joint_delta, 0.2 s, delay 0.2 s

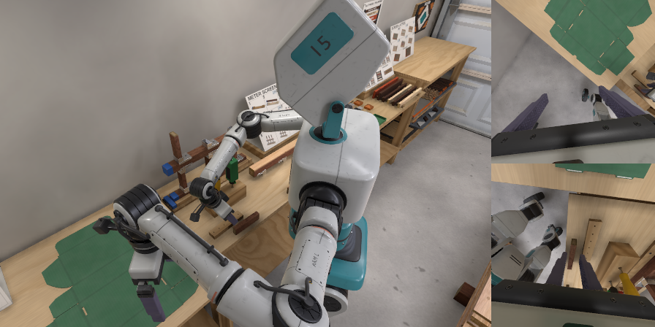R joints 84 -11 -106 68 -81 97 -161, 362 25 111, -21 -37 -91, 87 -50 0, 31. L joints 4 110 13 105 114 -101 38, 346 455 383, 0 0 -100, 33 -94 0, 128. Torso joints 382. Base. Camera 63 718 1020, 25 -72 -64, -95 -32 -1

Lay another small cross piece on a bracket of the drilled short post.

R466536468549470458521500 B500500500
